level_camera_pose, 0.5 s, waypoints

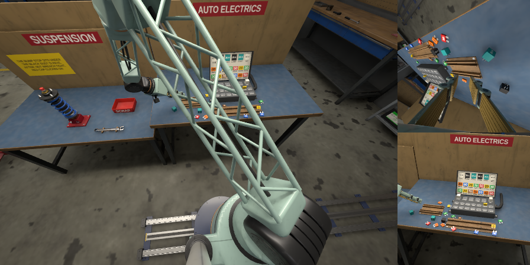R -136 619 749, 56 67 49, -82 41 40, 38. Base. Camera 1585, 0 82 57, 100 0 0
R466655437556567549418541540038 B500500500

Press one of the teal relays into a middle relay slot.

R452668425549568554426500567038
